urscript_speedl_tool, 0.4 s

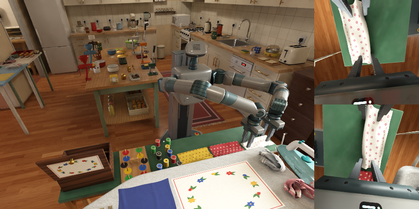R 550 820 794, 1 100 0, 29 0 -96, 34. L 698 819 844, 0 100 0, -30 0 96, 34. Base. Camera 1633, -2 54 84, 100 3 0

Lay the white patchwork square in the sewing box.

speedl(in_tool([0.001, -0.012, -0.002, 0.00, 0.01, 0.00]), a=5) # right
rq_move(202) # right
speedl(in_tool([-0.001, 0.012, 0.000, 0.01, 0.00, 0.00]), a=5) # left
rq_move(202) # left
set_base([0.000, 0.000, 0.000])
